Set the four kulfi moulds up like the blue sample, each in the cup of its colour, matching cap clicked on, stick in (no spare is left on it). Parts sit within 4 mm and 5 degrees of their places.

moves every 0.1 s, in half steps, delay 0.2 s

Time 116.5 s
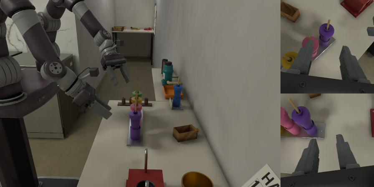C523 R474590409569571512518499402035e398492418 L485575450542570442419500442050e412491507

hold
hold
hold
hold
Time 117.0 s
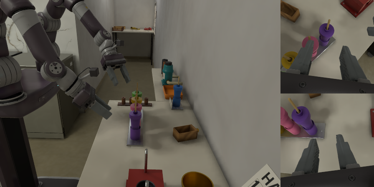C523 R474590409569571512518499402035e398492418 L485575450542570442419500442050e413491507

done
